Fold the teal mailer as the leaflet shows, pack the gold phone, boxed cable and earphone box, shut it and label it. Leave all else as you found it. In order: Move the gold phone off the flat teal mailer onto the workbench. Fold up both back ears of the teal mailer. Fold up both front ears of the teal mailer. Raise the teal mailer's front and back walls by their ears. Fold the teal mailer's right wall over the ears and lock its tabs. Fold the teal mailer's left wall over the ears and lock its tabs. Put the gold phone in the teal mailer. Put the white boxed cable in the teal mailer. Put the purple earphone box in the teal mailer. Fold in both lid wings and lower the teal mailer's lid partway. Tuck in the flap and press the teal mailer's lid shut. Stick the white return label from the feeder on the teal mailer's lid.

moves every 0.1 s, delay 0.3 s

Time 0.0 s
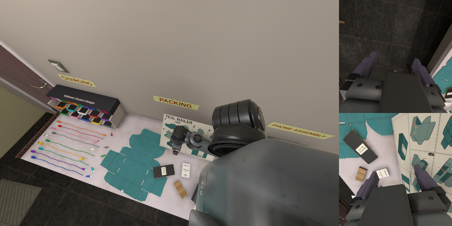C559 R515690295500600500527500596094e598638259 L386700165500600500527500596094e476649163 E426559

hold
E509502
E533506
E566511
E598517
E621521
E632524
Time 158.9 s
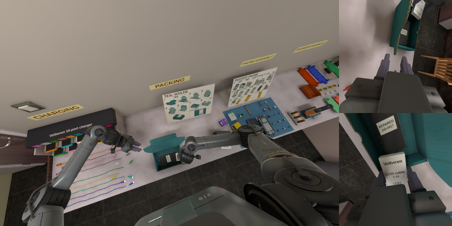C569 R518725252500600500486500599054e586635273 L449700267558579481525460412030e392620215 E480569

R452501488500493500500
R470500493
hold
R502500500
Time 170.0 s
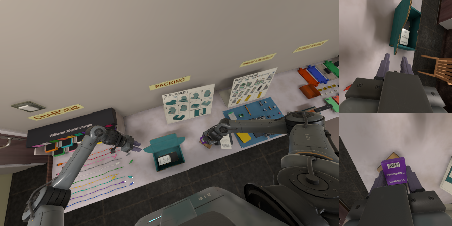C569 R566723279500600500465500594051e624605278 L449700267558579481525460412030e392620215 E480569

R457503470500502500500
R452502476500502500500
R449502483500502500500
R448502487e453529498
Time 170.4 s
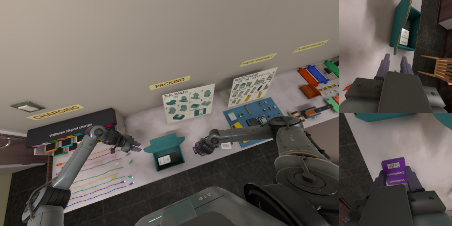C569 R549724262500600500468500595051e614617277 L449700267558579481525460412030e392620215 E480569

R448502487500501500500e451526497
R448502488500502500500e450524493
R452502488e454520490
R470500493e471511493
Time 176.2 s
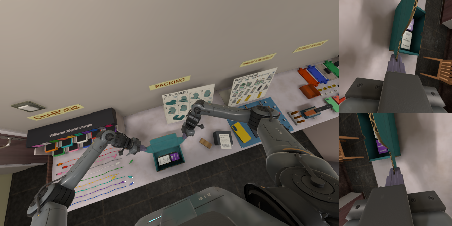C569 R526710285480589458474536590002e600615290 L457710265557580483526463411002e394622216 E480569

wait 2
R500499496502507498500 L501499496501493503500
R501498492505514496500 L503498493502486506500
R501497489506516496500 L505497490502484506500
R501498489506516497500 L505497490503484506500
R500498490506517497500 L505498491503484506500
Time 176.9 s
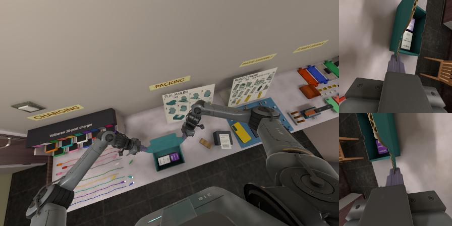C569 R526710284479590462482535592002e604615288 L457710264555583488533465412002e392622210 E480569

R500498490505517497500 L506498491503484505500
R500499490506517498500 L506499491503484505500
R499500490506517498500 L507499491504484505500
R499500490506517499500 L507499491504484505500
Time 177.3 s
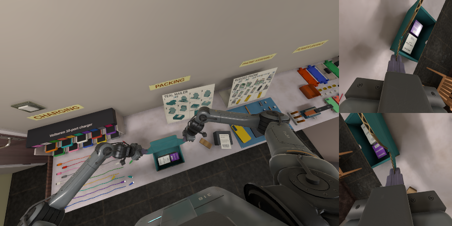C569 R527708279477594476507526596002e611615283 L459709260548588505557474422002e389621197 E480569

R499501490507516499500 L508500492505484504500
R499501489507516499500 L508500492505484504500
R498502489506517500500 L508500492505484504500
R498502489506517501500 L509501493506484503500
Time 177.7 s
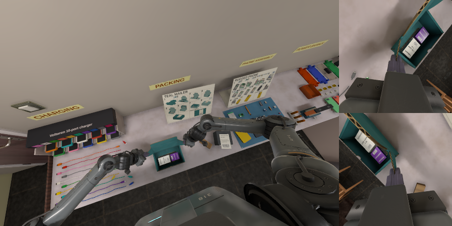C569 R527707275476597491532516593002e615616277 L461708256537590522576484437002e388621185 E480569

R498503489507516501500 L509502493506484502500
R497503489507516501500e504505488 L510502493506484502500
R497503490507516501500e502505491 L510502493506484502500
R496503490506515502500e500506493 L510502493506485502500
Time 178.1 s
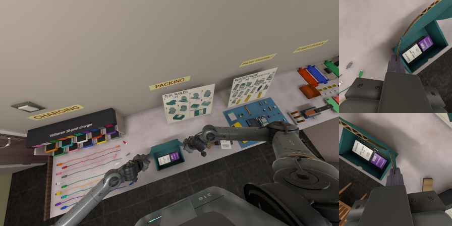C569 R526708270476597508555507583002e618619271 L464708253524590537590493458002e392623175 E480569

R496504491506514503500e493505502 L509503494507486501500
R496504491507514503500 L509504495507486501500
R496504492507513503500 L508504495507487500500e525516495
R497504492506513503500 L508504495507487500500e526516495
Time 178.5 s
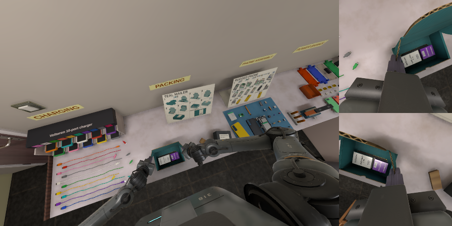C569 R525708266479595523574500568002e618621269 L468709250509586550598500481002e400629169 E480569

R496504493506513503500 L508504495507487500500e529515494
R498503494505511502500 L507503496506489500500
R499501497503506501500 L504502497503494500500
R500500500
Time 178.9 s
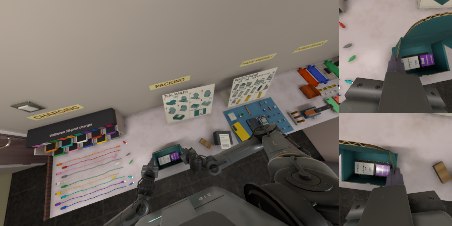C569 R523710262481591537586497550002e603627275 L471710247496580559600503503002e412636166 E480569

L500500500
hold
R500501500501502501500 L501501500501499500500
R499503497504505502500e484513493 L503503498504496500500
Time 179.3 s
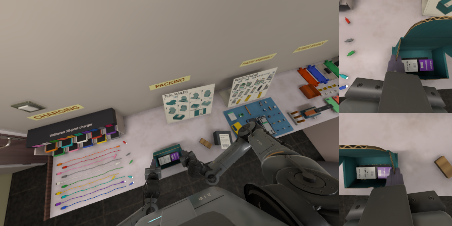C569 R523710261483589542590497544002e597630276 L472710246491578562599503511002e416637165 E480569

R495504494505507504500e491523467 L504504496507493499500
R494504492506507505500e511527440 L504505495508492499500
R498504491506507504500e523521425 L506505496507492499500
R501504494506507503500e518513434 L507505496507493499500
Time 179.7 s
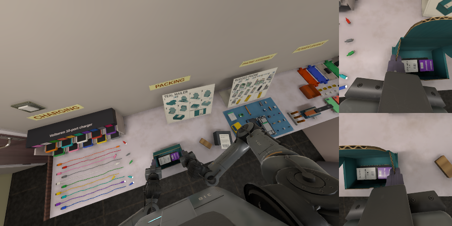C569 R522711260482587546592498539002e594635270 L473711246488575565599503515002e420639164 E480569

R501505495507506504500e507508451 L506505496508494500500
R501507495510505505500e500506460 L504508495511495501500e522504491
R502509493513504505500e496505462 L504510494514496502500e527501487
R503510492515503505500e493504465 L503511492515498503500e528500488
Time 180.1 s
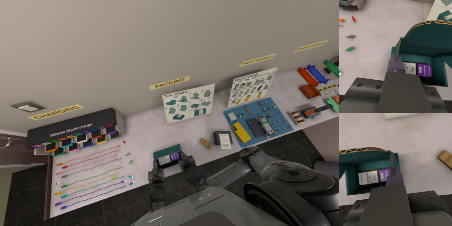C569 R522713257483581556596500529002e600642242 L475713244480567572596501526002e429641162 E480569

R503511492515501504500e491503468 L502512492515499504500e529501491
R502511494515501504500e488503469 L501512493515500504500e532501495
R502512495515501505500e484502469 L501512494515500504500e538502500
R502512495515501505500e480502469 L500513495515499504500e545502506
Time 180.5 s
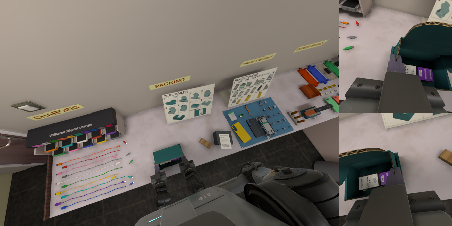C569 R522717254480566572597502525002e597643227 L476717241475549583595499530002e441642157 E480569

R503511495513501504500e478502472 L501511495512499503500e544502511
Re487500484 L501507495506499501500
hold
R500500501500500500500
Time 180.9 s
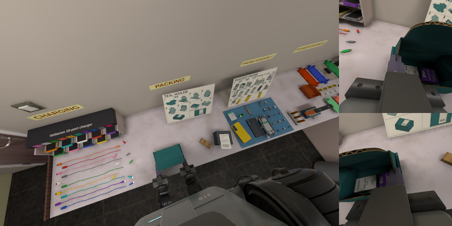C569 R523723252476546586597502525002e588645214 L477722239472526592596498529002e459643159 E480569

R500500501
R500500501500501500520
hold
hold
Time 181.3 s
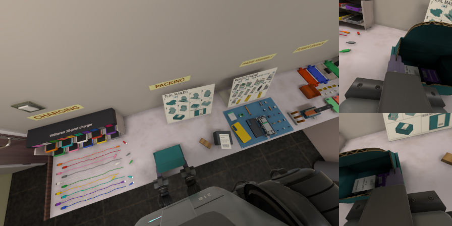C569 R523724251476543587597502526002e588644213 L477723238472523593595498530002e462643160 E480569

hold
hold
hold
R501497494500499500534
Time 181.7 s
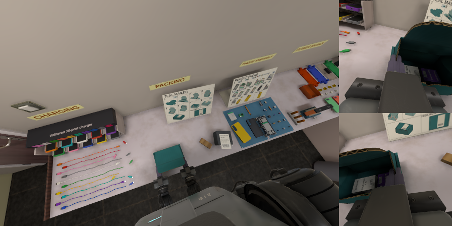C569 R524723251476543587597502525019e588645212 L477723238471523593595498530002e462643160 E480569

R508488478500498499500e514492482
R513481466500496496500e524485472
R514482471500492490500e529483479
R512484485500489487500e531484490
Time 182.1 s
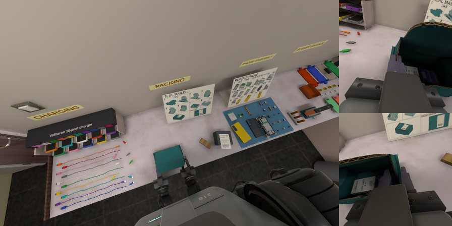C569 R524722249476543587597502526043e590643209 L477723238472523593595498530002e462643160 E480569

R512485491500488486500e532483494
R511486491499488486500e529482493
R509486492499488486500e527481492
R508486494500488485500e524481492
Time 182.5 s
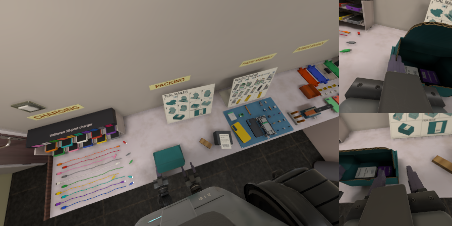C569 R530714239472548583592488538056e604635203 L477723238471523593595498530002e462643160 E480569

R506486496500488485500e520485496
R502486498499488486500
R499486501499488486500
R497486503499488486500
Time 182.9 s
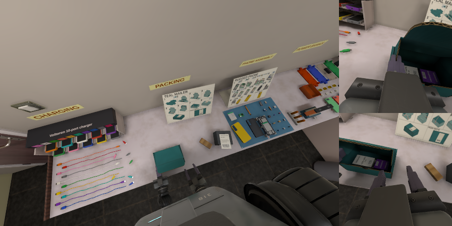C569 R534708235469556577578469554056e614628200 L477723238471523593595498530002e462643160 E480569

R494486505500488486500
R492486507500488486500
R491486507499488486500
R491486507499488485500e499498495
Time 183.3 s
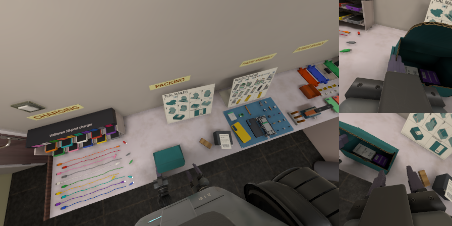C569 R533702236468564570558455568056e619625203 L477723238471523593595498530002e462643160 E480569

R491486507500488485500e496498489
R490486507500488486500e492501488
R487487508499488486500e487503482
R483489507499488486500e478505477
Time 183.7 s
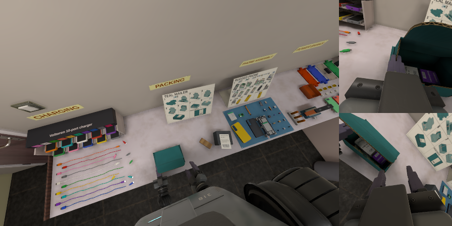C569 R529695239471572563533446577056e619625202 L477723238471523593595498530002e462643160 E480569

R477491507500488486500e467507471
R472493507500488486500e456509469
R467496506500488485500e445508467
R467498505500489486500e441504467
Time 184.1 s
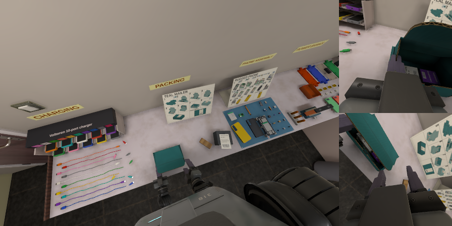C569 R522690242476579557506442582056e609627192 L477723238471523593595498530002e462643160 E480569

R473503502499492491500e453500476
R480509500500495495500e470501490
R484515497e482504500
R486518495500500499500e488505503
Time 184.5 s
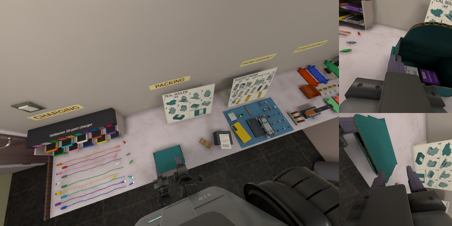C569 R508689245483583553481445581056e586630180 L477723238471523593595498530002e462643160 E480569

R492518493498500499500
R497517491495500499500
R501522491493500499500
R501526493493500498500
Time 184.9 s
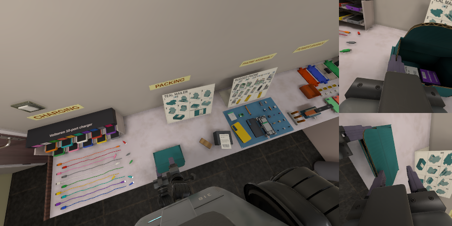C569 R502695244485584552476446581055e580631180 L477723238471523593595498530002e462643160 E480569

R500527498492500498500
R499523501493500498500
R500514501496500499500
hold
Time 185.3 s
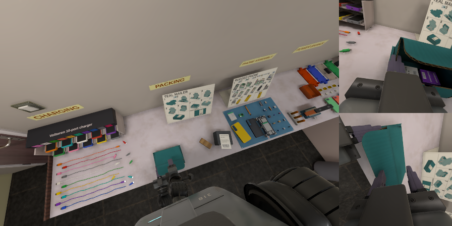C569 R502705241488589544475454585055e577633182 L477723238472523593595497530002e462643160 E480569

hold
hold
L501500501499500500520
hold
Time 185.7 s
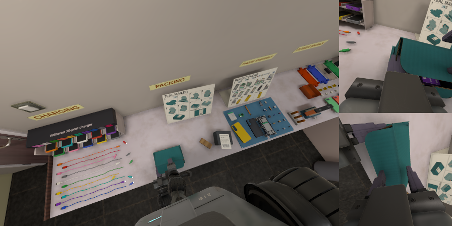C569 R501709241489591540474459587055e576634183 L477723238472523593595497530002e462643160 E480569

hold
hold
L500500500
hold
L501500495
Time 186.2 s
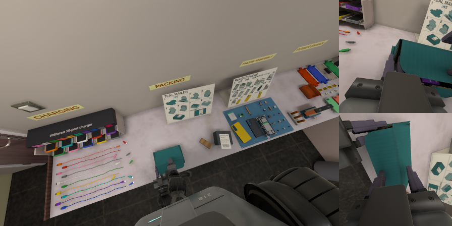C569 R501709241489591539474459588056e576634183 L477723238472523593595497530022e462643160 E480569

L506499482501500501500e512494489
L509498474e517491483
L506499479500501500500e508492486
L498500491499502500500e494496490
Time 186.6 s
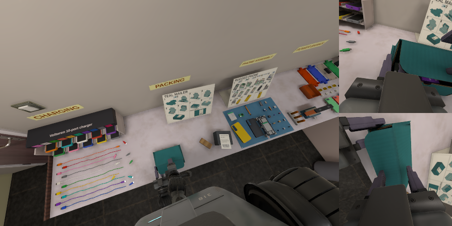C569 R501710241489591539474459588056e576634183 L478723235472523593595498530022e464642158 E480569

L491500498498505500500e478498489
L488501499497508500500e464498488
L484501500495511501500
L484501503495512501500
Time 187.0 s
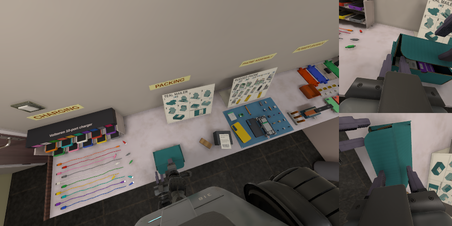C569 R502709241489591539475459588056e576634183 L478723229475524594597498526022e461640152 E480569

L488501507497509500500
L494502514498507500500
L496502524499507500500
L495503526500506500500
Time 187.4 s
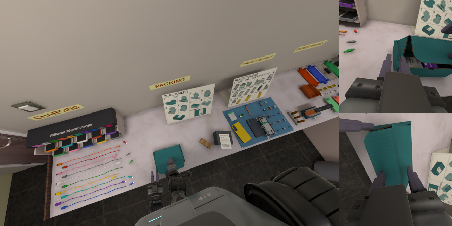C569 R502709241489591539475459588056e576634183 L472723230490530595599500511022e443639149 E480569

L498503517
L500505506500502500500
L501509501
L500510501
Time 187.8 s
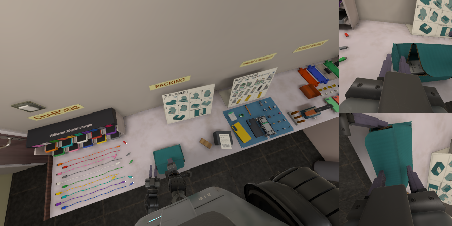C569 R502709241489591539475459588056e576634183 L470725240497531595600500503022e436640154 E480569

hold
L500506499
hold
hold
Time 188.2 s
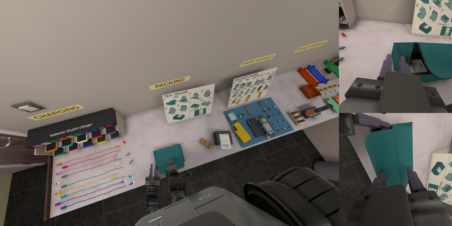C569 R502710241489591539474459588056e576634183 L470727240498529596600500502022e438641155 E480569

R498506506498500500500
R496512512496501499500
R495513515495502499500
R496513515495502499500
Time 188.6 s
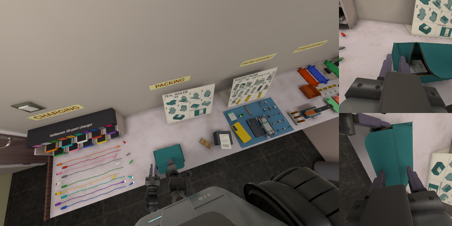C569 R501711242489592538474461588056e575634183 L470727240498529596600499502022e439641155 E480569

R497513512496501499500
R498512510496501499500
R499514505496501499500
R500516501497500499500
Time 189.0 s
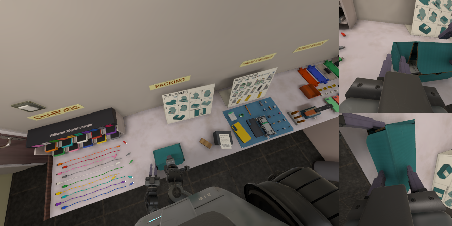C569 R500716247492595530475468592056e569637188 L470727240498529596600499502022e439641155 E480569

R501515498498500499500
R501513496499500500512
R502508495499500500500
R502506493497500499523
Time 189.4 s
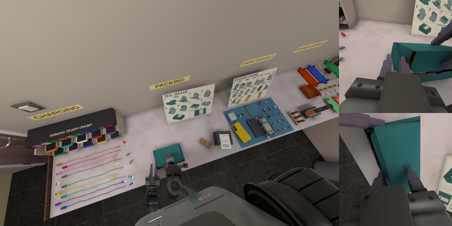C569 R500722247493597525475474593056e567638190 L470727240498529596600499502022e439641155 E480569

R503504491494500498500
R503504489493500498500
R502505493494501498500
R502506497495500499500
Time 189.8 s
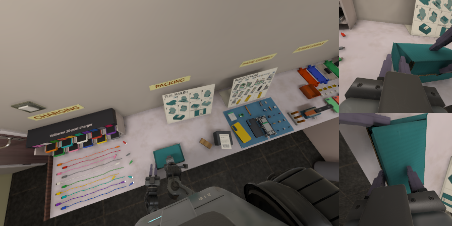C569 R500725244495598521475478594066e567638189 L470727240498529596600499502022e439641155 E480569

R502509497496500499500
R502512497
R502512498
R502511498
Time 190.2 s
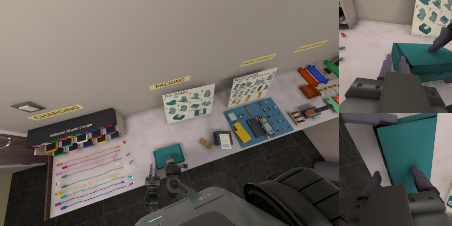C569 R501727242496599514475485596080e565639190 L470727240498529596600499502022e439641155 E480569

R501508499
R501506499
hold
hold
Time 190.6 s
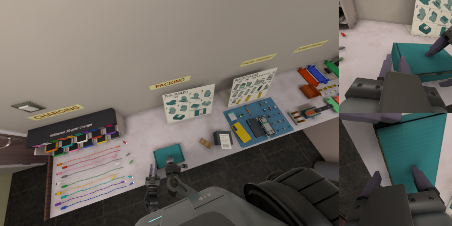C569 R501731242496599514475486596080e565639190 L470727240498529596600499502022e439641155 E480569

hold
R503487500500500500500 L499497498
R505474502501500500460 L498490498497500501478
R509477506503500501460 L498488500498501500500
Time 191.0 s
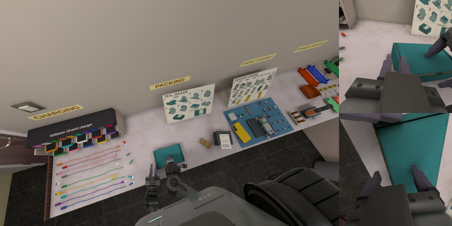C569 R501732242496599514475486596080e564639190 L470727240498529596600499502022e439641155 E480569

R517486513506500502460 L498492503499503501500
R530492521511500503500 L497495507499505501500
R540493529516500504500 L496496511498507501500
R544493532518500505462e551486496 L494496515497510501500
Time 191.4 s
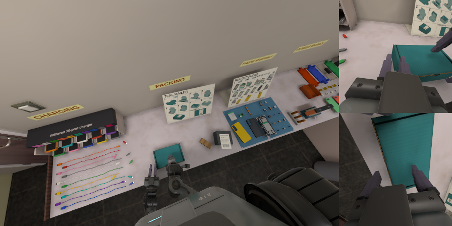C569 R505722245495598519475480595080e571638189 L469723240500532595600500500020e432639153 E480569

R545493532518500505500e550485499 L493496517496512501500e463492515
R544493531517499505500 L491496518496512501500
R544492532517499505500 L493496518496512501500
R545492532518500505500 L494496517496513501500
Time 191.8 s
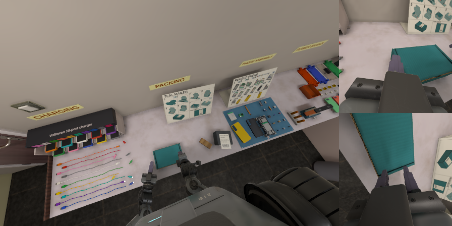C569 R524719258489590543477456587040e592633188 L467721246513536592599502486000e419636158 E480569

R544492531518500505500 L492495517496513501500
R544492530517500505500 L491495517496512501500
R545491531517500505500 L493496517496512501500
R545491531517500504500 L493496517496512501500
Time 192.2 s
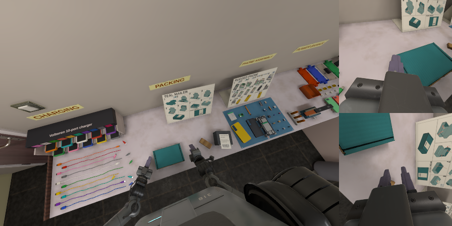C569 R544716272483574565481433572029e611625192 L463719254529542586594502467000e405631165 E480569

R544491531518500504500 L492496517497513502500
R545491530518500505500 L491496517497513502500
R546490529517500505500 L492496517496512501500
R545490529517500505500 L493495516496512501500
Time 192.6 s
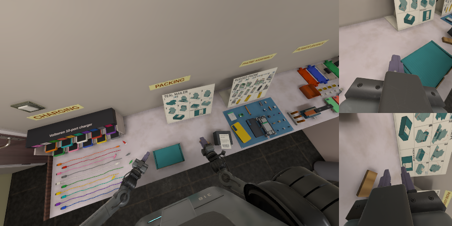C569 R564712286478553582486415551029e622620198 L460717262543547577587502450000e396626172 E480569

R541491527516500504500 L492495515496512501500
R524495516510500502500 L494498509
R508499505 L498500503499502500500
hold
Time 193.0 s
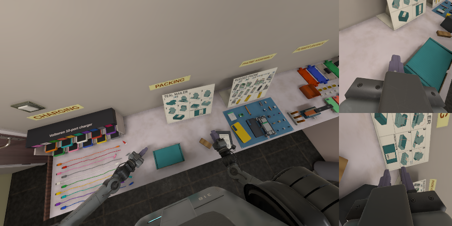C569 R584707298474529592493404528029e624621202 L457715269555552565576500435000e389622181 E480569

hold
hold
hold
B497500495
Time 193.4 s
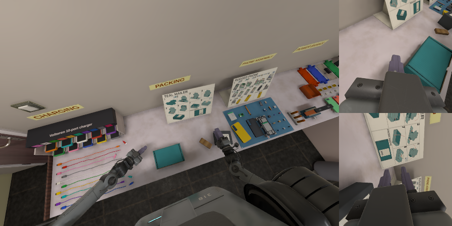C569 R586707299474526593493403525029e623622203 L456715270556553563575500434000e389621182 E480569

B488502482
B476505465
B466507450
B461508442
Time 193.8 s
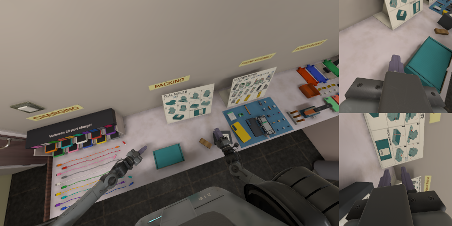C569 R589709295475526593493403525029e626624198 L460717267557553563574500433000e391624179 E480569

B461508442
B467506450
B476504464
B488502482
